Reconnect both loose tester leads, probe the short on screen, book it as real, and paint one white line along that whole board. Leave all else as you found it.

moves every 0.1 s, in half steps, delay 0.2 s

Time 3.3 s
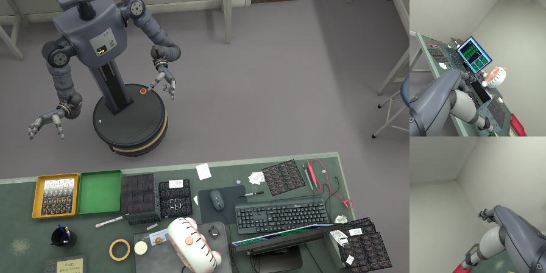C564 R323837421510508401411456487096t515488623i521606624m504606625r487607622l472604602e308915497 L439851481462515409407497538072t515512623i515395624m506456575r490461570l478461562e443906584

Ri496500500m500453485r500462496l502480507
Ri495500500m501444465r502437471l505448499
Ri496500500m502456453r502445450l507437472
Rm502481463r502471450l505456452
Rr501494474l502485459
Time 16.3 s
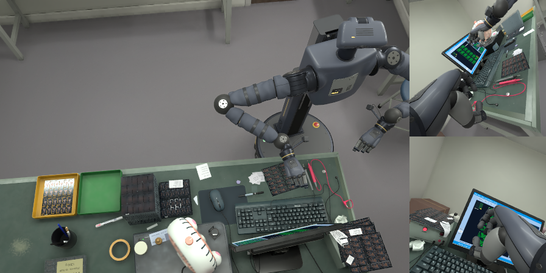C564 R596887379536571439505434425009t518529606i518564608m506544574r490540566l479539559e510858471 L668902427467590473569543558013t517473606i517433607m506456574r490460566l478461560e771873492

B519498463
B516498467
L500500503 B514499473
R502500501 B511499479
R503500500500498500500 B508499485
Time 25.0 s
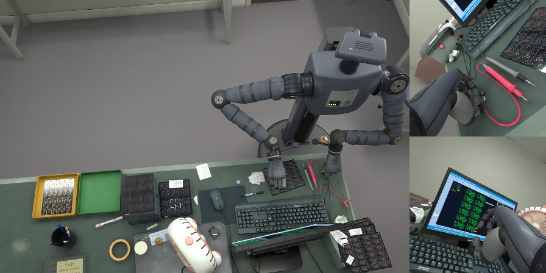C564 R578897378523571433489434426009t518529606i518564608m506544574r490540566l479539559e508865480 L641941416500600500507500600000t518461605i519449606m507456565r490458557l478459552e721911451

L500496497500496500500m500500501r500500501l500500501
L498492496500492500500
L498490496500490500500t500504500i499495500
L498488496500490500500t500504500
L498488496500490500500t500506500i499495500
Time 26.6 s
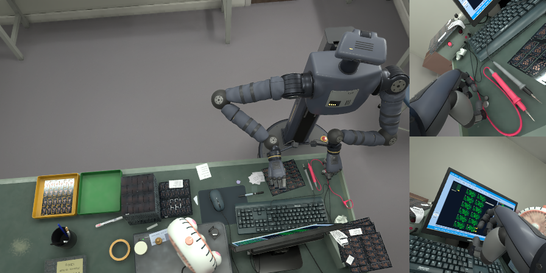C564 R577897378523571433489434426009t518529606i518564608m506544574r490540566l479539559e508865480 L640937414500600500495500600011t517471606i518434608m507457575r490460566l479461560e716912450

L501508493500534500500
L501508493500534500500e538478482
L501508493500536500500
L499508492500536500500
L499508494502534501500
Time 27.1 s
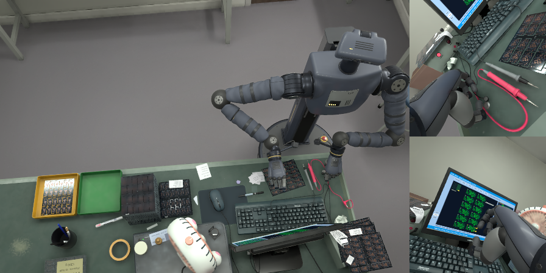C564 R578897378523571433489434426009t518529606i518564608m506544574r490540566l479539559e508865480 L640939412500600500521500598011t517471606i518434608m507457575r490460566l479461560e724908447

L499508494502530501500
L501510496500524500500
L501512496499516502500
L501516498
L500518500500502500500
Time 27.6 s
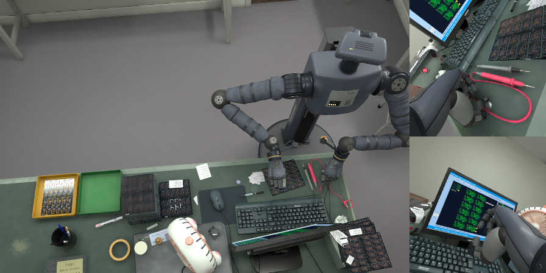C564 R578897378523571433489434426009t518529606i518564608m506544574r490540566l479539559e508865480 L640941410501600500549500587011t517471606i518434608m507457575r490460566l479461560e731903444

L499512502
hold
L500500500
hold
L500500500
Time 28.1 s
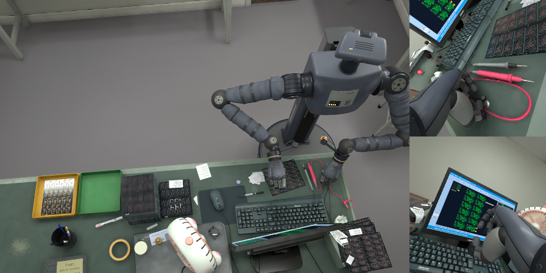C564 R578897378523571433489434426009t518529606i518564608m506544574r490540566l479539559e508865480 L640944410500600500552500586011t517471606i518434608m507457575r490460566l479461560e732903445

L496500499
L490500500
L486500499
L486500499t501501500
L487500497
L488498498e490498490
L494488501
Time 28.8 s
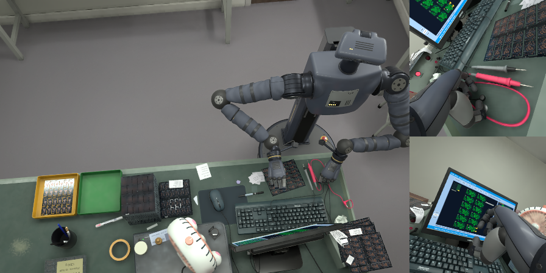C564 R577897378523571433489434426009t518529606i518564608m506544574r490540566l479539559e508865480 L637944410500600500552500586011t517471606i518434608m507457575r490460566l479461560e730904444

L502480504500498500500
L503480505500492500500
L502484507500484500500
L500488510500476500500
L498492512500470500500
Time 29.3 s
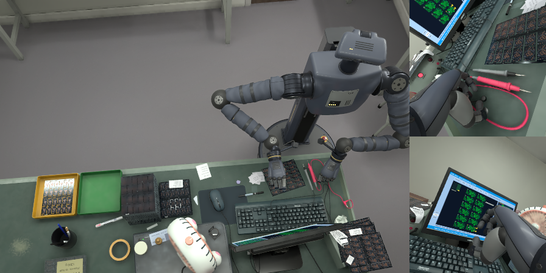C564 R578897378523571433489434426009t518529606i518564608m506544574r490540566l479539559e508865480 L636941410500600500550500587011t518472606i518434608m507457575r490460566l479461560e728904442

L497492510500470500500
L497492510500472500500
L499494507500478500500
L501496506500484500500
L500498503
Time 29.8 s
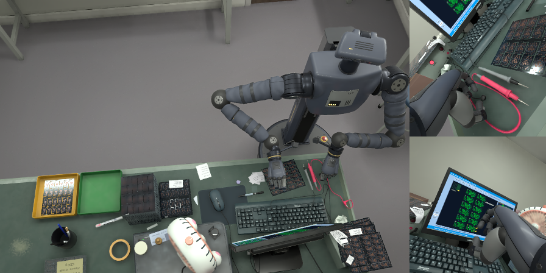C564 R577897378523571433489434426009t518529606i518564608m506544574r490540566l479539559e508865480 L636939413500600500526500597012t518472606i518434608m507457575r490460566l479461560e721909446

hold
hold
hold
L500508497500506500500
L499516494500510500500
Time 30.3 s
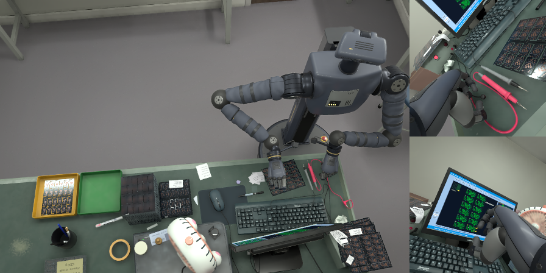C564 R578897378523571433489434426009t518529606i518564608m506544574r490540566l479539559e508865480 L636938414500600500519500598012t518472606i518434608m507457575r490460566l479461560e719910447

L502522494500512500500e518490494
L502524494500510500500
L503524497500506500500
L499520502
L499512502
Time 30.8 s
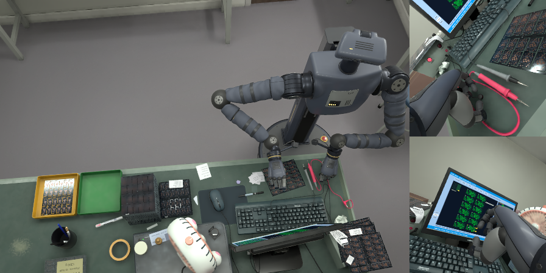C564 R578897378523571433489434426009t518529606i518564608m506544574r490540566l479539559e508865480 L636943412500600500527500596012t518472606i518434608m507457575r490460566l479461560e722909447

L500504500
hold
R501500498
hold
Li500499501
Lt500496500i500503501
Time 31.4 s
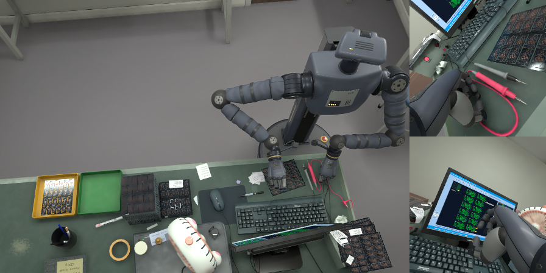C564 R578897378523571433489434426009t518529606i518564608m506544574r490540566l479539559e508865480 L636945412500600500528500596011t518472606i518435607m507457575r490460566l479461560e722909448

Lt500495500i500504501
hold
Li501505500
Lt500498500i501505500
Li501505500
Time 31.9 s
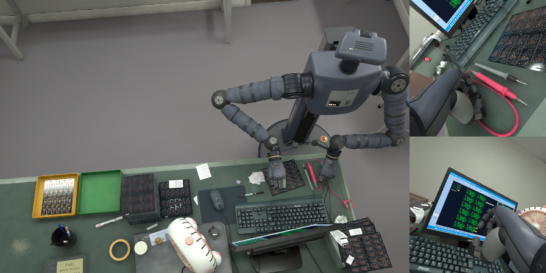C564 R578897378523571433489434426009t518529606i518564608m506544574r490540566l479539559e508866480 L636945412500600500528500596006t518468606i518437608m507457575r490460566l479461560e722909447

Lt500498500i500505500
Lt500498500i500505500
Lt499500500i499500500
Lt500499499i500502499m500500499r500500499l500500499
Lt501497498i501504498m500500497r500500497l501500497
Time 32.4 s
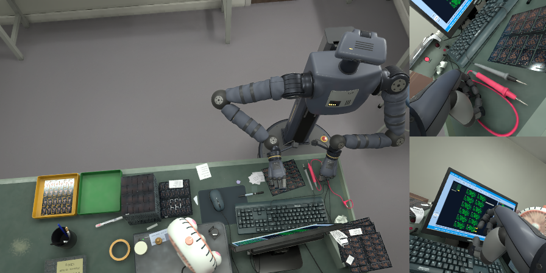C564 R578897378523571433489434426009t518529606i518564608m506544574r490540566l479539559e508866480 L636945412500600500528500596001t518466607i518442608m507457575r490460566l479461560e722909447

Lt501497498i501504498
Lt501496498i501505498m500500497r500500497
Lm500500497r500500497l501500497
Lm500500497
Lm500500497r500500497
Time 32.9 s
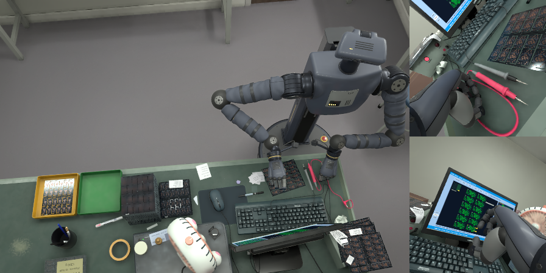C564 R578897378523571433489434426009t518529606i518564608m506544574r490540566l479539559e508866480 L636945412500600500528500596000t518465605i519443607m507457571r490460563l479461557e722909448

Lm500500497r500500497l500500498
hold
Lm500500497r500499497l500499498
L500494500
L502488501m500500497l500499499
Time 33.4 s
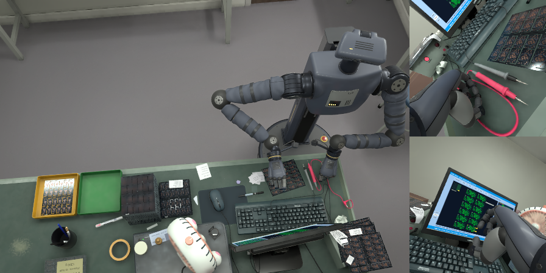C564 R578897378523571433489434426009t518529606i518564608m506544574r490540566l479539559e508866480 L636945412500600500528500596000t518465606i519443607m507457567r490460559l479461553e722909448

L500482500
L502484501500498500500m500499498r500499499l500499499
L506488505500496500500
L514492508500492500500
L517496511500490500500m500499499r499499499
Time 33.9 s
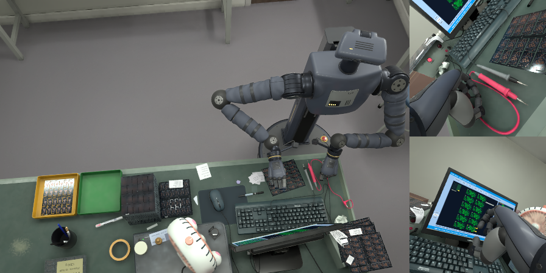C564 R578897378523571433489434426009t518529606i518564608m506544574r490540566l479539559e508866480 L636942413500600500527500596001t518465606i519443607m507456563r490459557l478459552e722909447

L517498511500490500500
L515500510500492500500
L514500508500492500500
L509500505
L503500503
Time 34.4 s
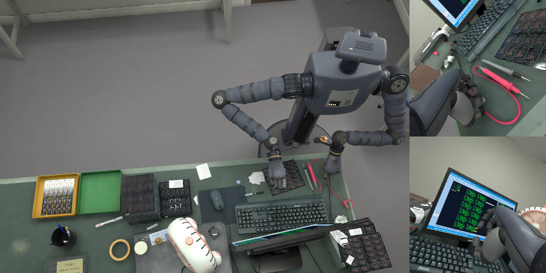C564 R578897378523571433489434426009t518529606i518564608m506544574r490540566l479539559e508866480 L640941415500600500519500598001t518465606i519443607m507455562r490458556l478459551e724910450

hold
hold
L500506503
L500512503
L502514501
L500510500
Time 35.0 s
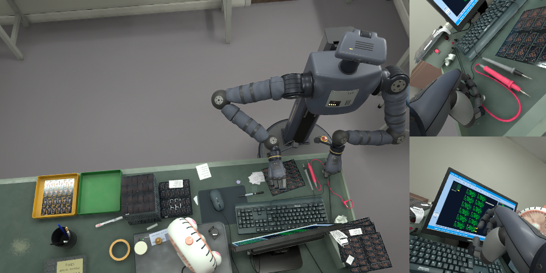C564 R578897378523571433489434426009t518529606i518564608m506544574r490540566l479539559e508866480 L641942416500600500518500598001t518465606i519443607m507455562r490458556l478459551e725910451

L500508500e501498496
L500506500
hold
hold
L502506501t501495499i501505498m500500501r500499500
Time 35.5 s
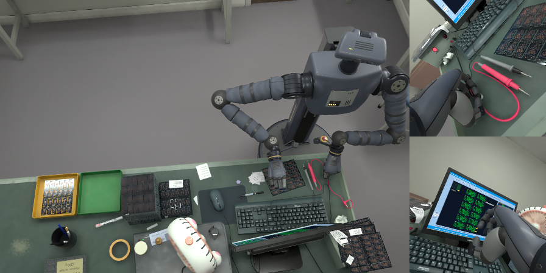C564 R578897378523571433489434426009t518529606i518564608m506544574r490540566l479539559e508866480 L641944416500600500518500598001t518465605i519443607m507455562r490458556l478459551e725910451

L500510500t501491496i502509495r500500501
L500514500t501488495i502511494
L502516501r500499500
L502518501r500499499
L503520500
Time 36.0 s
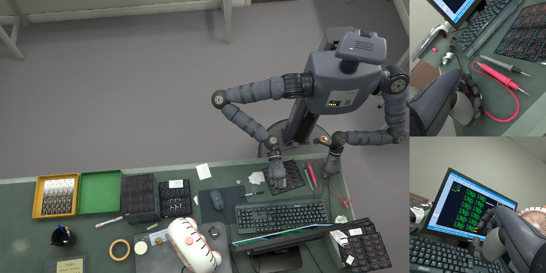C564 R578897378523571433489434426009t518529606i518564608m506544574r490540566l479539559e508866480 L641945416499600500518500598000t517464604i520444606m507455563r490458557l478459551e725910451

L503520500
hold
L503520500
hold
L503518500t502490497i501510496m500500499
L503512500t502492498i501508497
L503504500t502493499i501507498
L503500500t502494499
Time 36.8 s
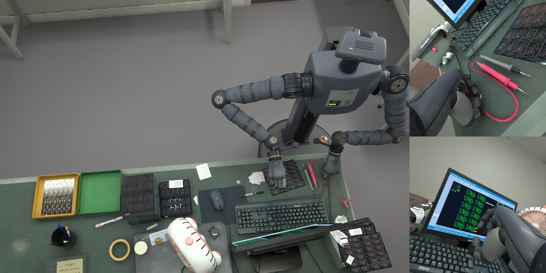C564 R578897379523571433489434426009t518529606i518564608m506544574r490540566l479539559e508866480 L641945416499600500518501598000t516464604i519444606m507455563r490457556l478459551e725910452

L503498500i501506498
L503496500t502495498
L502496501
Lt501495498i501505498
L500498500
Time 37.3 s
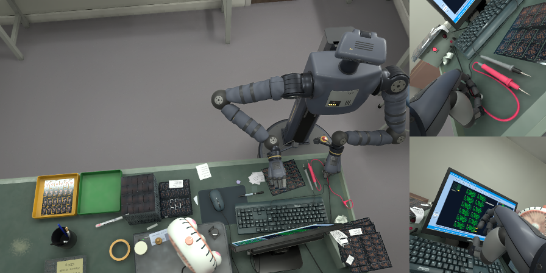C564 R578897378523571433489434426009t518529606i518564608m506544574r490540566l479539559e508866480 L641944416500600500518500598001t517465605i519443607m507455562r490457556l478459551e725910452

hold
hold
L500498500
L500496500
hold
hold
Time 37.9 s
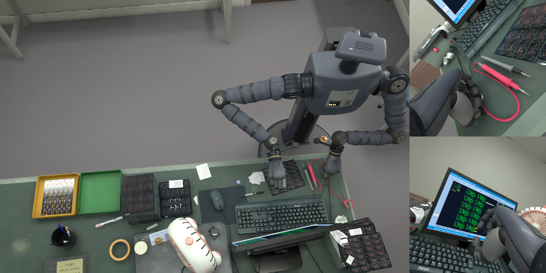C564 R578897378523571433489434426009t518529606i518564608m506544574r490540566l479539559e508866480 L641944416500600500518500598001t517465606i519443608m507455562r490457556l478459551e725910451

hold
L500486500
L502472501
L502466501
L500472500e494494485
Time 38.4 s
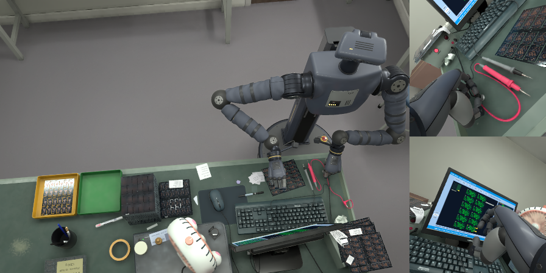C564 R578897378523571433489434426009t518529606i518564608m506544574r490540566l479539559e508866480 L641941416500600500518500598001t517465606i519443608m507455562r490457556l478459551e725910451

L499492502
L500516500
L500528500
L500526500
L502516501
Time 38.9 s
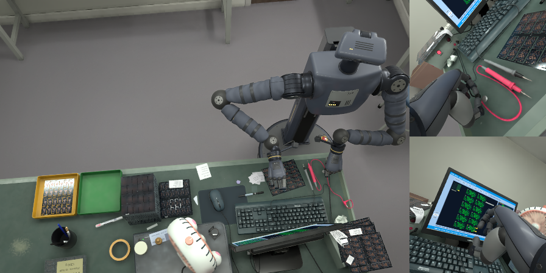C564 R578897378523571433489434426009t518529606i518564608m506544574r490540566l479539559e508866480 L641938416500600500518500598001t517465605i519443608m507455562r490457556l478459551e724910449

hold
hold
hold
L500506500
L498510499
L497510500
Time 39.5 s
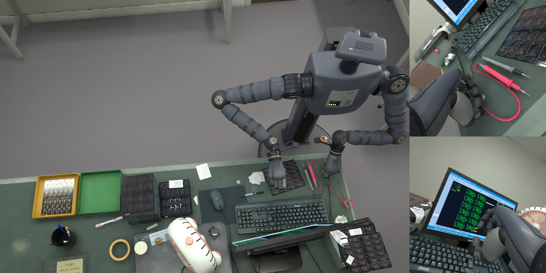C564 R578897378523571433489434426009t518529606i518564608m506544574r490540566l479539559e508866480 L641942416500600500518500598001t517465605i519443608m507455562r490457556l478459551e725910451

L499508502
hold
hold
Lt501497499i501504498
Lt500499500i500501500
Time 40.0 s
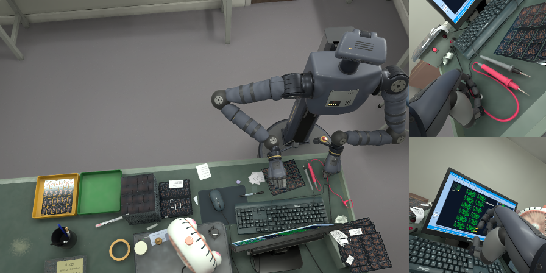C564 R578897378523571433489434426009t518529606i518564608m506544574r490540566l479539559e508866480 L641944416500600500518500598001t517465605i519443608m507455562r490457556l478459551e725910451

Lt500501500i500499500
Lt500502500i499498500
Lt500503500i499497500
Li500498500
hold
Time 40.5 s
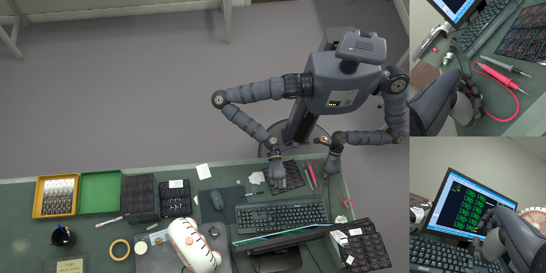C564 R578897378523571433489434426009t518529606i518564608m506544574r490540566l479539559e508866480 L641944416500600500518500598003t516466606i518441608m507455562r490457556l478459551e725910451

Lt501499500i500498500m500501504r500502503l500500502
Lt501499500m500502507r500503504l500501503
Lm500501508r500502506l501502506
Lm500501507
L500492500m500500505l500500503
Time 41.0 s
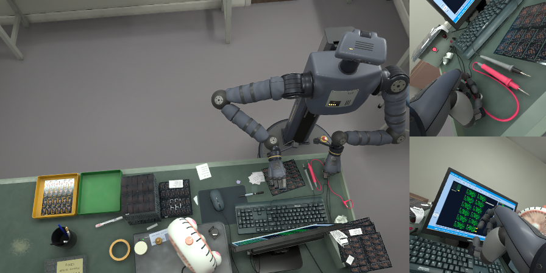C564 R578897378523571433489434426009t518529606i518564608m506544574r490540566l479539559e508866480 L641944416500600500518500598005t517467606i518438608m507456567r490459559l478459553e725910452

L500484500t500500501r500500502l500500502
Lr500500502l500500502
L500496500m499500501r500500502
Lr500500502
Ll500500501
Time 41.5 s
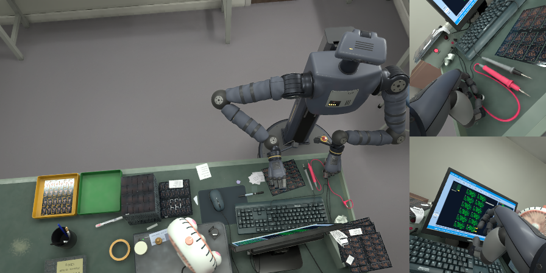C564 R578897378523571433489434426009t518529606i518564608m506544574r490540566l479539559e508866480 L641942416500600500518500598005t517467607i518438608m506457574r490459564l478461559e725910451

Lt500496500i500504500
L501500498t500495500i500505500r500500501
Li500505500
Lt500501500i501505500
Lt500503499i501506499
hold
Lt500499498i500502498
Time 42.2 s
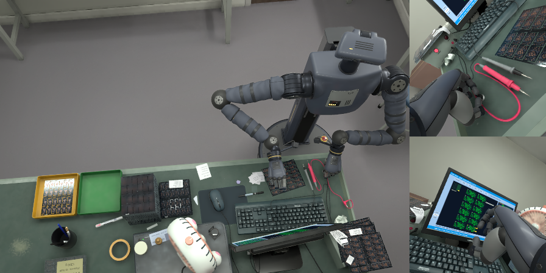C564 R578897378523571433489434426009t518529606i518564608m506544574r490540566l479539559e508866480 L641942416500600500518500598000t517464607i518443608m506457574r490460566l478461560e725910451

L502502501t501495498i501504497m500500498r500500498l501500498
L502504501t501491496i501506495m501500497r500500497
L500506503t501492496i501507495l501500497
Lt501493497i502508496m500500497r500500497l501500497
Lt500496499i501507497m500500497r500500497
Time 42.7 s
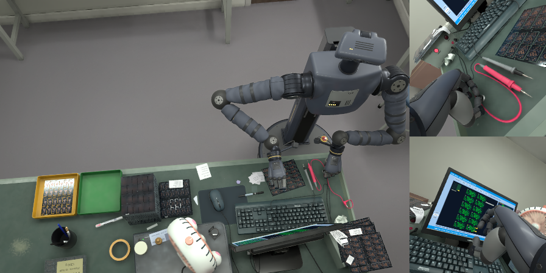C564 R578897378523571433489434426009t518529606i518564608m506544574r490540566l479539559e508866480 L641942415500600500517500598000t518462604i519446607m506457572r490460565l479461558e725910451

L501502506m500500497r500500497l501500498
Lt500501501i499504499m500500497r500500497l500500498
Lt500504502i500501500m500500497l500500498
L501504506r500499498l500499498
L502508504t500501501i500503499m500499500l500499500
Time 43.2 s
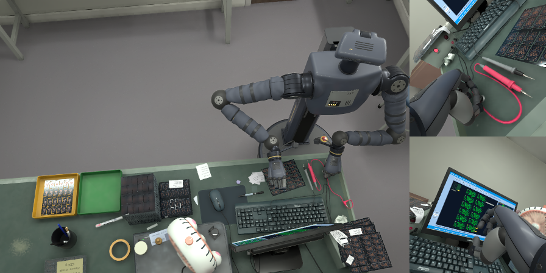C564 R578897378523571433489434426009t518529606i518564608m506544574r490540566l479539559e508866480 L641943415500600500517500598000t518459604i519447607m507457568r490460560l479461555e725910451

L502514504t500497499i501506497m500499500r500498500l500499500
L502518504t501495498i502509496m500499499r499499499l500499499
L502522504m500499498
L503526505m500499498r500499498l500499498
L502528507m500499498r500499498
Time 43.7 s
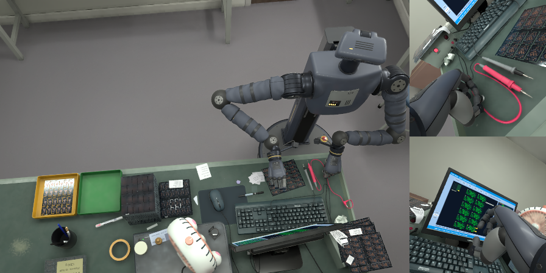C564 R578897378523571433489434426009t518529606i518564608m506544574r490540566l479539559e508866480 L641943415499600499517501598000t518459603i520447607m507456566r490458559l479459553e725910451

Li498508496
hold
L505526507
hold
L505524507e504498501
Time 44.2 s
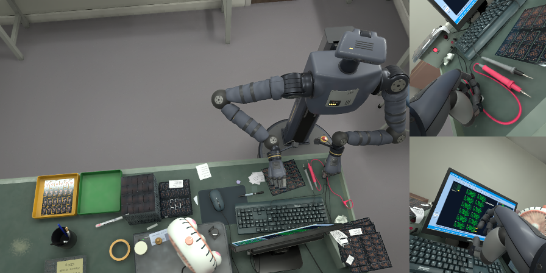C564 R578897378523571433489434426009t518529606i518564608m506544574r490540566l479539559e508866480 L641944415498600499517501598000t517458600i521447607m507455563r490457556l478458551e725910452

L505514507
L505502507
L502494507t501501503i499505497m500501502r500500502l500501501
L499490507t500506504i498498499m500502507r500503503l501503503
L499490507t500510504i498493499m500500508r500501505l501502507
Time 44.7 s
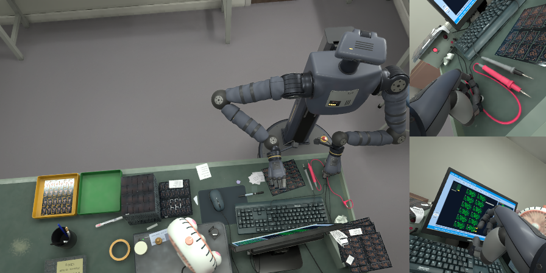C564 R578897378523571433489434426009t518529606i518564608m506544574r490540566l479539559e508866480 L641944415499600500517500598000t518458602i521446608m507455563r490457556l478458551e725910451

Lt500509503i499491499m500502506r500501504
Li499493501m500501504r500500503l500500505
Lm500501503r500500502l500500502
Lr500500502l500500502
Lr500500502
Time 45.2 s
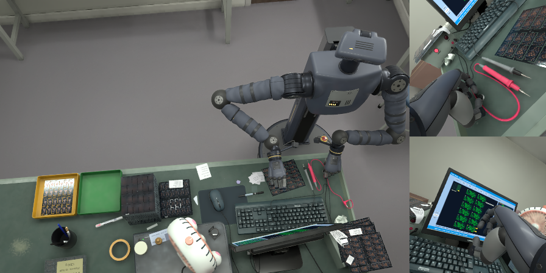C564 R578897378523571433489434426009t518529606i518564608m506544574r490540566l479539559e508866480 L641942416500600500517500598005t518467606i518438607m507457572r490459562l479461558e724910451

Li500501500m500499501r500500502
Lr500500502
L501502498
L501508498
L500514500
L502512501
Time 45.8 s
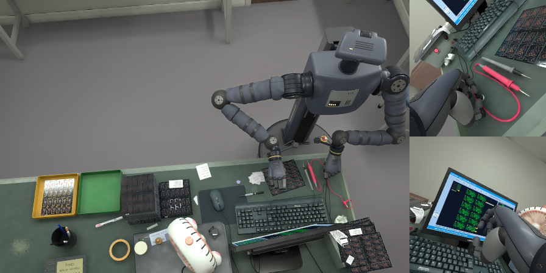C564 R578897378523571433489434426009t518529606i518564608m506544574r490540566l479539559e508866480 L641942416500600500518500598006t518468606i518438608m507456574r490459566l478461560e725910451

hold
hold
Lt500496500i501505500
Lt500495500
Li501505500
Lt500502500i500506500
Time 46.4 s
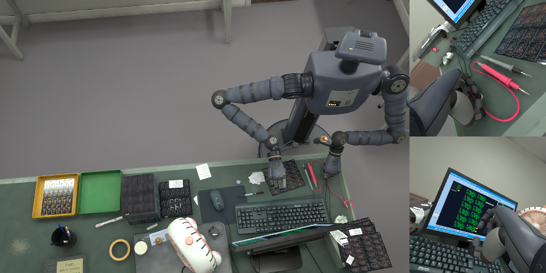C564 R578897378523571433489434426009t518529606i518564608m506544574r490540566l479539559e508866480 L641944416500600500518500598005t518468606i518439608m507456574r490459566l478461560e725910452

Li500506499
Lt500500499i500503498
Lt500495497i501505496m500500498r500500498l501500498
Lt500492497i501506496m500500497r500500497l501500497
Lm500500497
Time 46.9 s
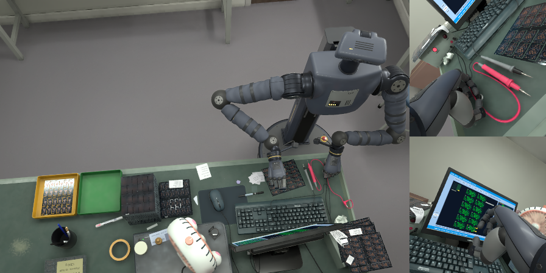C564 R578897378523571433489434426009t518529606i518564608m506544574r490540566l479539559e508866480 L641944415500600500518500598003t517468607i518444609m507456574r490459566l478461560e725910451

Lm500500497r500500497l501500497
Lm500500497r500500497
Lm500500497l500500498
Lm500500497r500500497l500500498
Lm500500497l500500498
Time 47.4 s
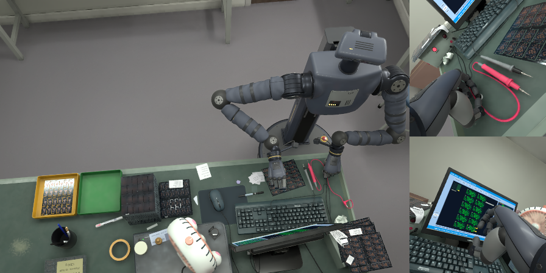C564 R578897378523571433489434426009t518529606i518564608m506544574r490540566l479539559e508866480 L641944416500600500518500598001t517466606i518443608m507456570r490459561l479461556e725910452

Lm500500497r500499497l500499498
Lm500500497l500499498
Lm500500497l500499498
Lm500499498r499499498
L500498500m500499498l500499499
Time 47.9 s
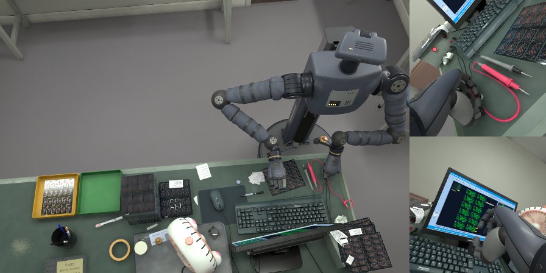C564 R578897378523571433489434426009t518529606i518564608m506544574r490540566l479539559e508866480 L641944416500600500518500598001t517466606i518443608m507456565r490459558l479460553e725910452

L500496500r500499499l500499499
L500494500t501494497r500499499
L500494500
L500494500i501507496
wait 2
L500496500t501495497i501506497m500500501r500500501
L499498502t501498499i501501498m500501505r500501502l501502502
Lt501502500i500495499m499501506r500502506l500501504
Lm499502508r500502509l501502505
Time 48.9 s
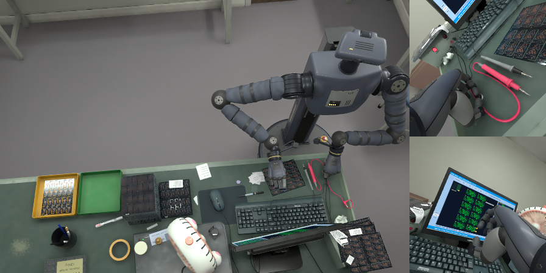C564 R578897378523571433489434426009t518529606i518564608m506544574r490540566l479539559e508866480 L641944416500600500518500598002t517466607i518444609m507455563r490458556l478458551e725910451

L500486500t500505501i498492500m500501507l500501504
L501470498t500503499i499495500m500500506l500500502
L505458494501504498500t499504500i499496500m500500502r500500502l500500502e499490476
L507456485501510498500t500502499m500499501
L513470464503518497500t500501500
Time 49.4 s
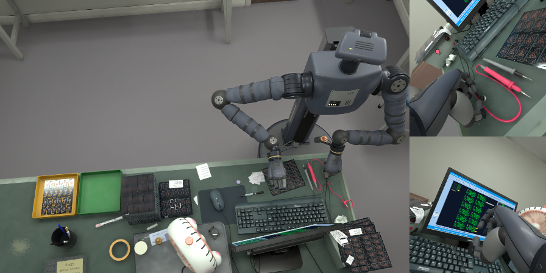C564 R578897378523571433489434426009t518529606i518564608m506544574r490540566l479539559e508866480 L641940416500600500518500598009t518470607i518436608m506457573r490460565l478461557e724910451

L521488448505526497500l500500502
L526498439507532495500
L526500436507536495500l501500501
L523500436505536497500
L523498436507536498500
